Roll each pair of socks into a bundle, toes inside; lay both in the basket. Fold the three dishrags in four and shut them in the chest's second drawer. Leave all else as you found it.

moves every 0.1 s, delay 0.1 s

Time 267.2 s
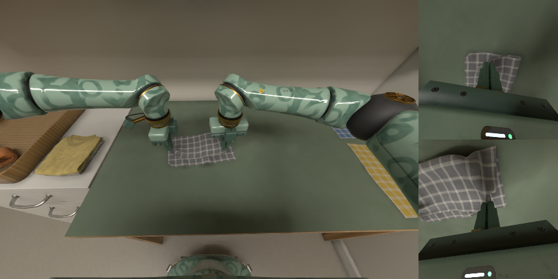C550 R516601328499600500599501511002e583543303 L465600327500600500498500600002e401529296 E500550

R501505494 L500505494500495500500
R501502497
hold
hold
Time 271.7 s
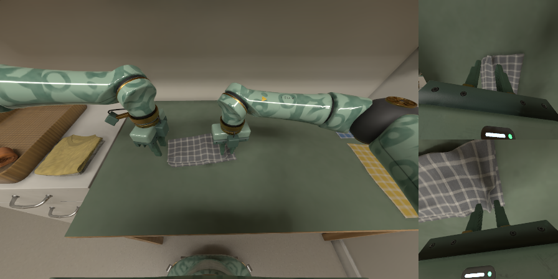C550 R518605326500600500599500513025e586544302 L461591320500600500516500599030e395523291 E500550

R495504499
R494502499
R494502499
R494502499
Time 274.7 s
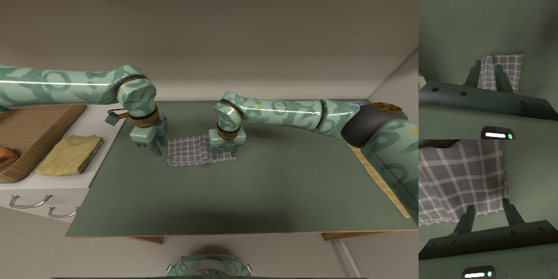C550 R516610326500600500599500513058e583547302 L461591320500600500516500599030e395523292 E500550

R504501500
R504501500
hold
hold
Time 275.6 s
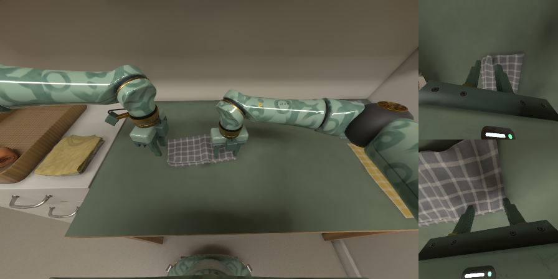C550 R517608326500600500599500513060e585546302 L461591320500600500516500599030e395523291 E500550

R500488500
R499487501500500500490
R495486508
R491486516500500500490
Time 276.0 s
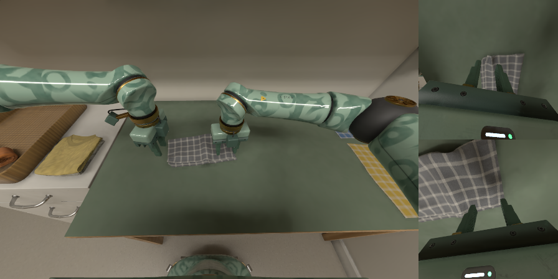C550 R517603326500600500599500513050e585543302 L461591320500600500516500599030e395523291 E500550

R489486520
R489486520500500500490
R489486520
R490487519
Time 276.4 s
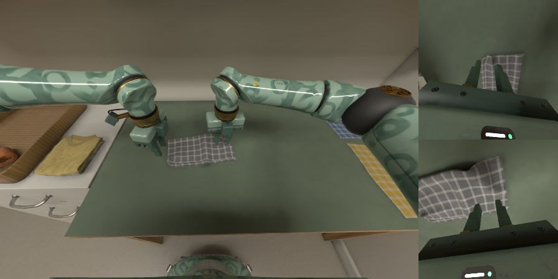C550 R513598333500600500599500513030e579539304 L461591320500600500516500599030e395523291 E500550

R493491512
hold
hold
hold
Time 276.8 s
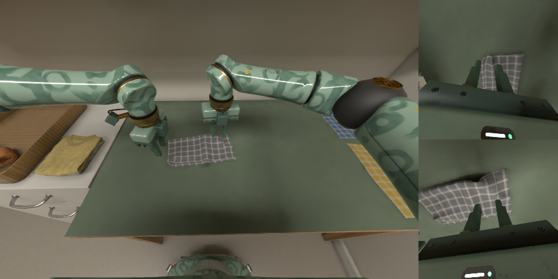C550 R510594339500600500599500513030e574537305 L461591320500600500516500599030e395523291 E500550

L503506501500495500500
L505512502500489500500
L506515503500487501500
L507515502500487501497
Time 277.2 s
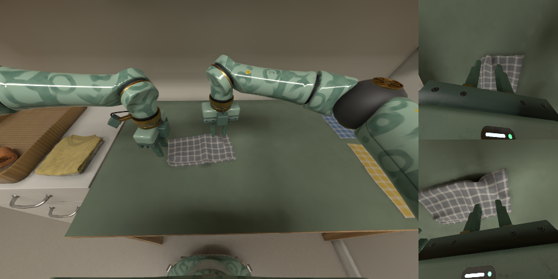C550 R510594339500600500599500513030e574537305 L462594320500600500509500600030e396525292 E500550

L507515502501486500500
L506515502501487500500
L503514501500492500500
L501512500
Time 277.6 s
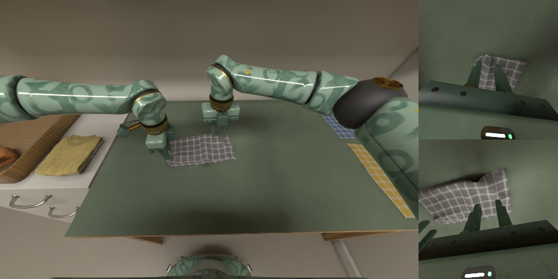C550 R510594339500600500599500513030e574537305 L465600321500600500490499599027e399529295 E500550

L500511500
L500511500
L500508501
L500505502
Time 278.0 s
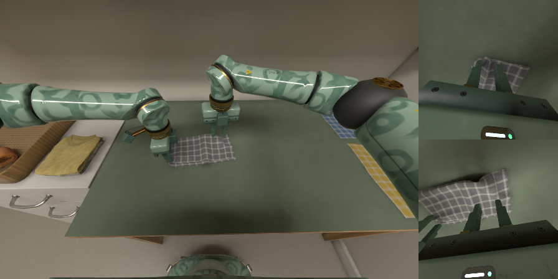C550 R510594339500600500599500513030e574537305 L465606322500600500487500599027e399533295 E500550

L500503502
L499503503
L499503503
L500502503
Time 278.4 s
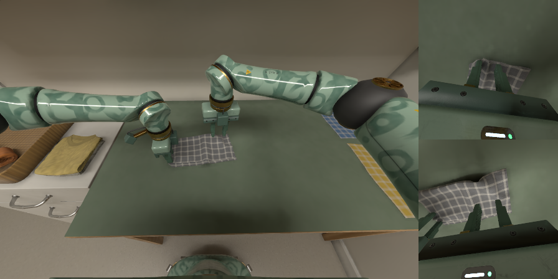C550 R510594339500600500599500513030e574537305 L465608323500600500487500599027e400534296 E500550

L500501501
L500500500
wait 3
L500500500
hold
L500501499
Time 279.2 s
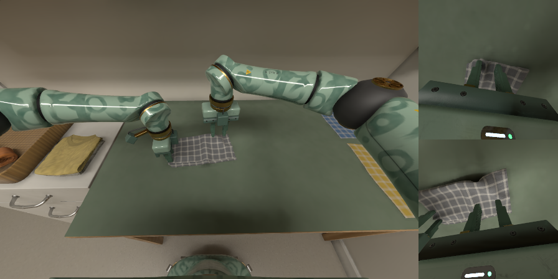C550 R510594339500600500599500513030e574537305 L465609324500600500487500599027e400534296 E500550

hold
hold
L500500499500500500505
L500501498
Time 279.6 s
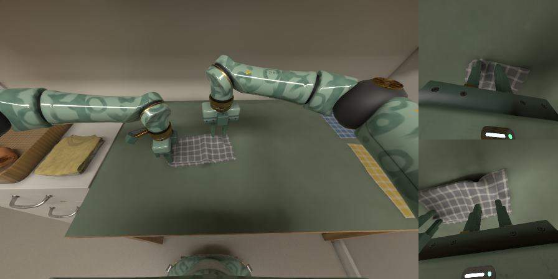C550 R510594339500600500599500513030e574537305 L465609324500600500487500599028e400534296 E500550

L500500497500500500505
L501500496
L501501496500500500505
L501500496
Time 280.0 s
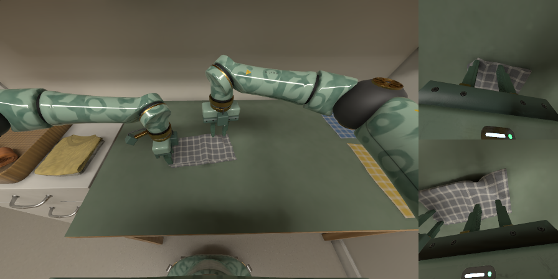C550 R510594339500600500599500513030e574537305 L465609323500600500487500599042e400534296 E500550

L500500496500500500505
L500500496
L500501497500500500505
L501500497
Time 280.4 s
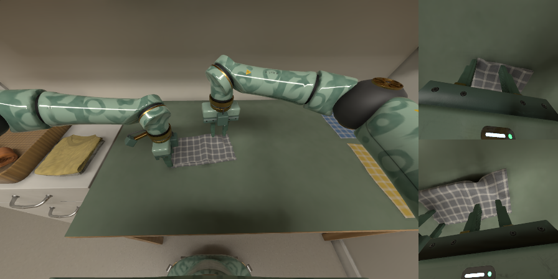C550 R510594339500600500599500513030e574537305 L465609322500600500487500599052e399534296 E500550

L501500497
hold
hold
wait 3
L500495499500500500497
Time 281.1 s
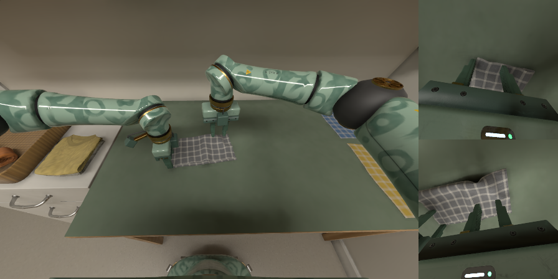C550 R510594339500600500599500513030e574537305 L465609321500600500487499599052e399535296 E500550

L500491499500500500508
L500488500
L500487500
L500487500
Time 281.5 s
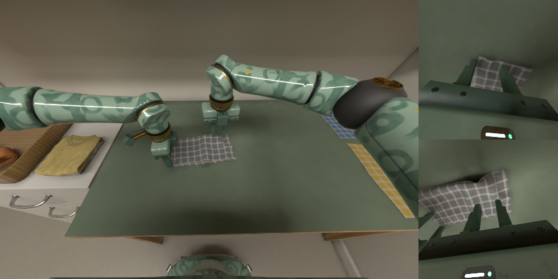C550 R510594339500600500599500513030e574537305 L465606321500600500487499599050e399533295 E500550

L498487499500501500497
L492487495500506500500
L484486491500512500500
L480486489500516500500
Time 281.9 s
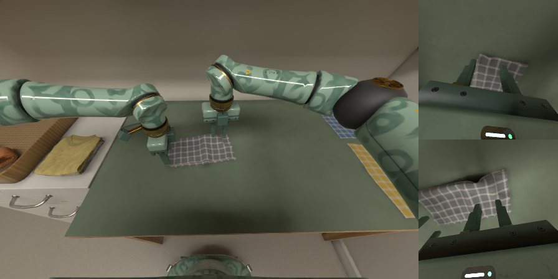C550 R510594339500600500599500513030e574537305 L464601320500600501491499600050e397530294 E500550

L479486488499516500500
L480486489499516500500
L480486489500516500493
L480486489500516500500
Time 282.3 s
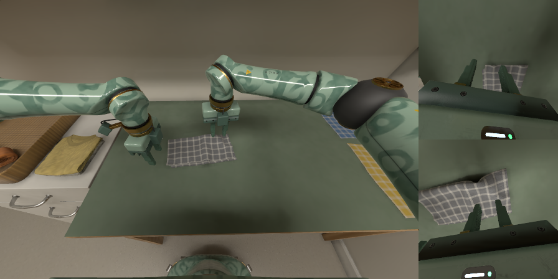C550 R510594339500600500599500513030e574537305 L455595316500600500514500599047e389525287 E500550

L479486489500516500500
L478489492499516500500
L477492494499515500500
L477494496500515500500
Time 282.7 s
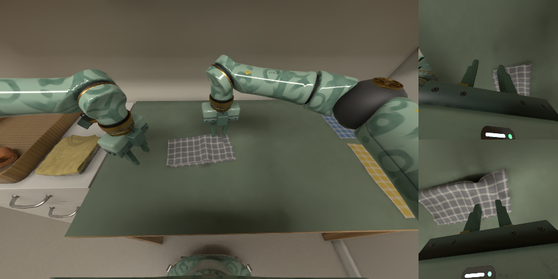C550 R510594339500600500599500513030e574537305 L446590312500600500537500593040e382522280 E500550

L477494496500515500500
L476494496500515500500
L476493496500514501500
L476493497500515501500
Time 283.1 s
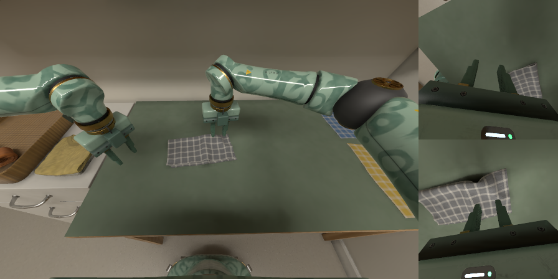C550 R510594339500600500599500513030e574537305 L436587310501600500556500583040e375522271 E500550

L479494497500514500500
L487496498500509500500
L495498498
hold
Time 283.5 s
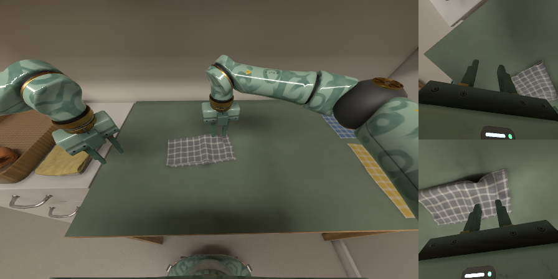C550 R510594339500600500599500513030e574537305 L428585309500600500570500571040e371522264 E500550

hold
B500501501
B500505511
L500500500 B500512528
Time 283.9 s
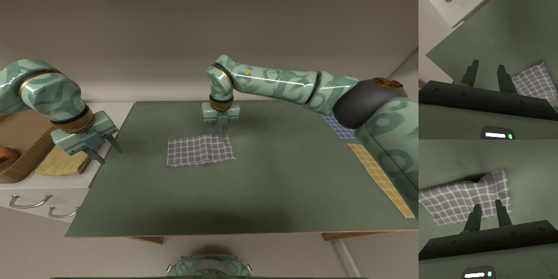C550 R510594339500600500599500513030e574537305 L428585309500600499570501571040e371522264 E500550

R498499499500500499500 B500518544
B500520550
B501517542
B501510525
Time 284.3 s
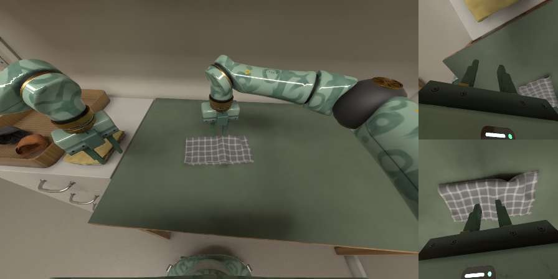C550 R510594339501600500599499513030e574537305 L428585309500600499570501571040e372522264 E500550

hold
hold
hold
hold
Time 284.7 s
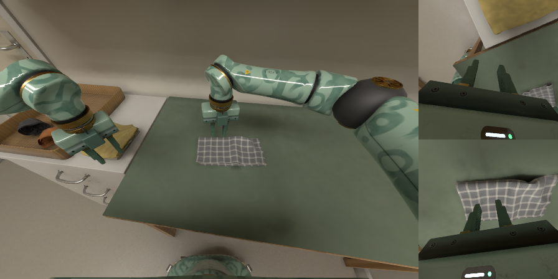C550 R510594339501600500599499513030e573536305 L428585309500600499570501571040e371522264 E500550

R498500499
R490502496500503500500
R480505493500506500497
R474507491500507500500
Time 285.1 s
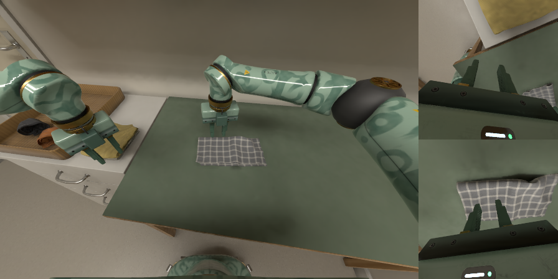C550 R509594338500600500599500511030e572537306 L428585309500600499570501571040e371522264 E500550

R473507490500507500500
R474507490500507500500
R476506491500506501500
R485504494500504501500
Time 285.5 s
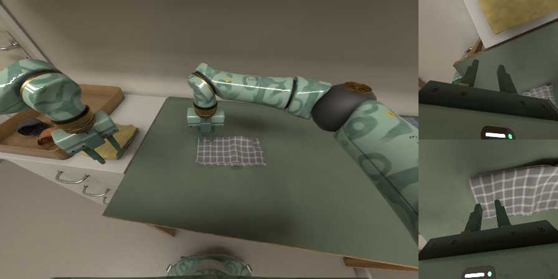C550 R498598335501600500600499501027e563540306 L428585309500600499570501571040e371522264 E500550

hold
hold
R500499500
hold
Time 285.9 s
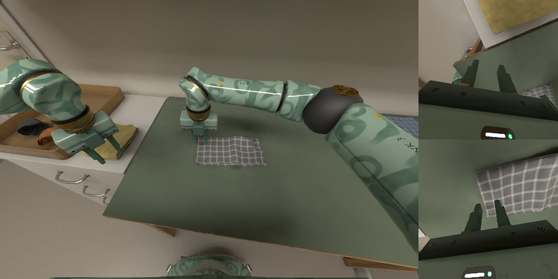C550 R494599333500600500600500497027e560541306 L428585309500600499570501571040e371522264 E500550

R500501499
R501506497
R501511495
R501513494
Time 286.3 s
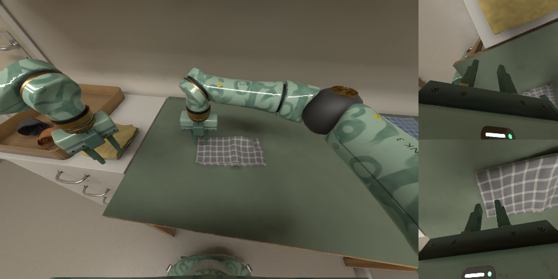C550 R494600333500600500600500497027e561541306 L428585309500600499570501571040e371522264 E500550

R501514494
R501512496501500500500
R501510498
R500508499
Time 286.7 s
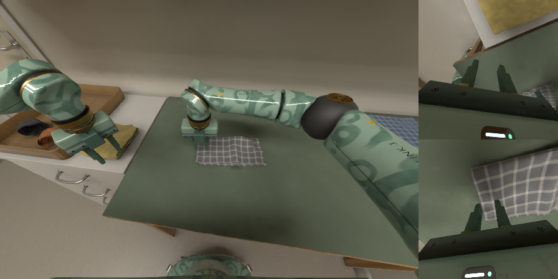C550 R494605331500600500600500498027e561545306 L428585309500600499570501571040e371522264 E500550

R500508500
hold
hold
hold
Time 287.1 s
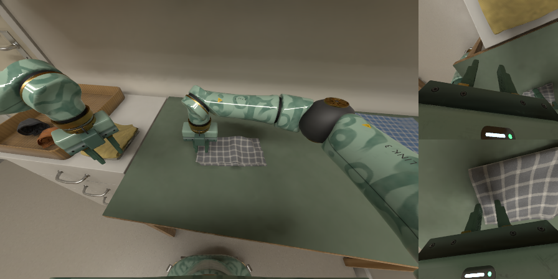C550 R494609331500600500600500498027e561547305 L428585309500600499570501571040e371522264 E500550

R500500499
R500502499
R500503500
R500503500
R500503499500500500497
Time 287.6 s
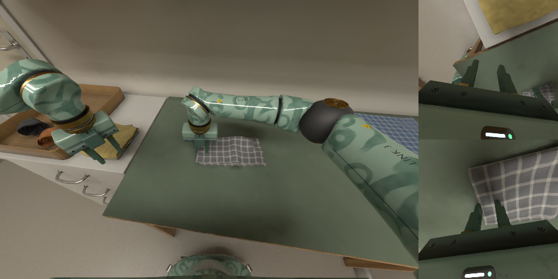C550 R494609331500600501600500498027e561547305 L428585309500600499570501571040e371522264 E500550

R500503499
R501503499
R501504499
hold
R501503499
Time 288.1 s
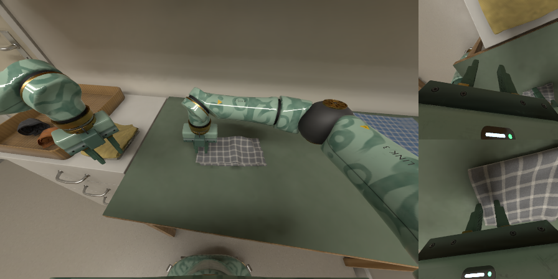C550 R494610331500600501600500498025e561548306 L428585309500600499570501571040e371522264 E500550

R501503499499500499496
hold
hold
R502503499500500500500
R502503499500500500495
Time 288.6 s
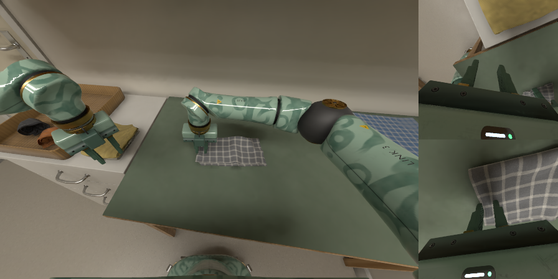C550 R494610331500600500600500498021e561548306 L428585309500600499570501571040e371522264 E500550

hold
hold
hold
R502503499500500499495
R503503499
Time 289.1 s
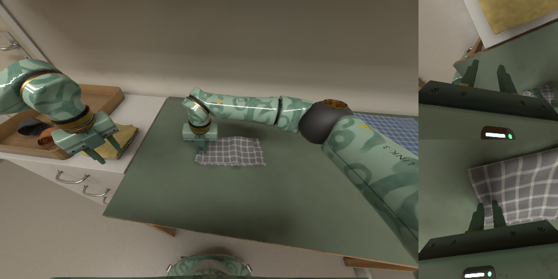C550 R494610331500600501600500498017e561548305 L428585309500600499570501571040e371522264 E500550

hold
hold
R502503499499500500496
R502503499499500500504
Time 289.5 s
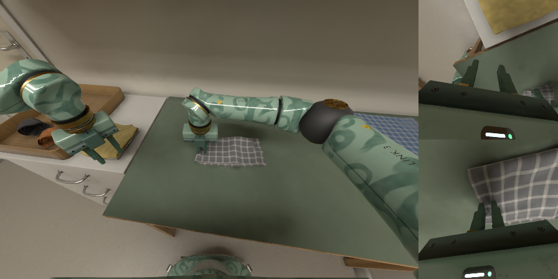C550 R494610331500600501600500498011e562548306 L428585309500600499570501571040e371522264 E500550

R502503500499500500508
R502503499500500499500
R502503499500500499492
R503503499
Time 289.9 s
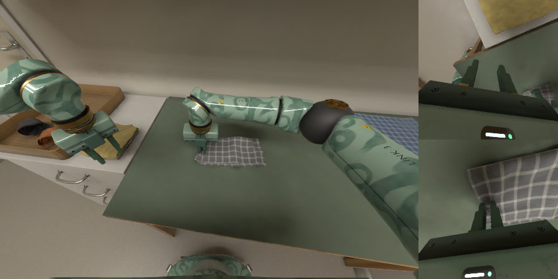C550 R495610331500600501600500498010e562548306 L428585309500600499570501571040e371522264 E500550

R503503499499501499497
R503503500500501499505
R502503500500500500495
R502503500
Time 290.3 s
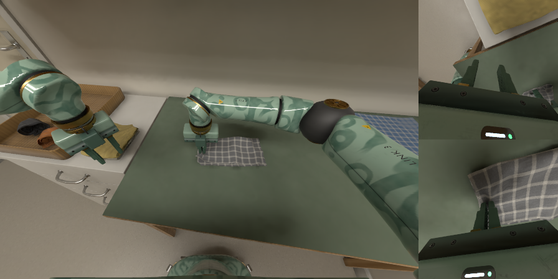C550 R495610331500600501600500498004e562548306 L428585309500600499570501571040e371522264 E500550

hold
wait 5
R505497499
R507491499499501501500
R507486500499501503500
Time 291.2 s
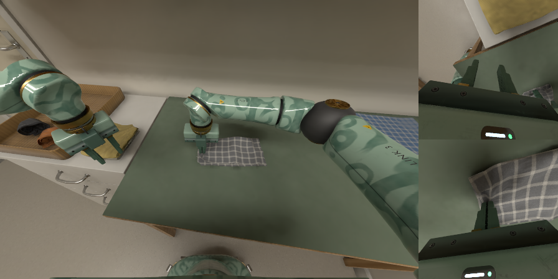C550 R496610331500600501600500498002e563547305 L428585309500600499570501571040e371522264 E500550

R506485499500500503500
R506485499500500503500
R506485499500500503500
R509486500500500504500
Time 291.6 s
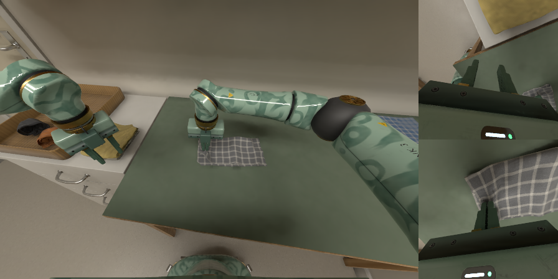C550 R498604331496600500600504497002e568545305 L428585309500600499570501571040e371522264 E500550

R511486500500500506500
R513487499500500507500
R513487499500500506500
R513487499500500506500
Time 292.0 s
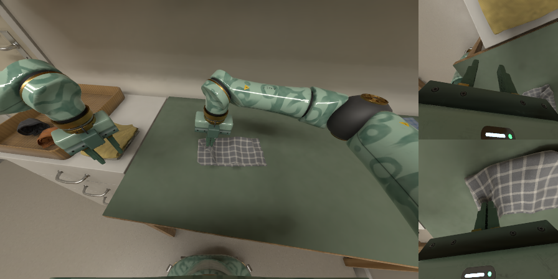C550 R502598331488599501599512497002e576544304 L428585309500600499570501571040e371522264 E500550

R512487499500500506500
R514490499500500507500
R515493499500500506500
R516495499500500506500
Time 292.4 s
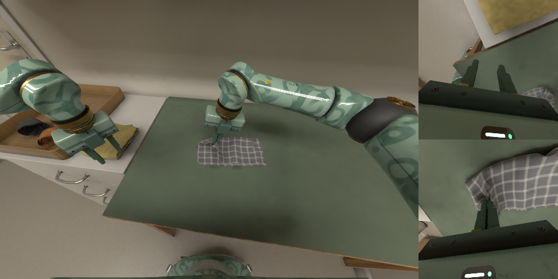C550 R508593330479598501598521497002e586545302 L428585309500600499570501571040e371522264 E500550

R515495499500500506500
R515495500500500506500
R515495500500500506500
R516495499499500506500
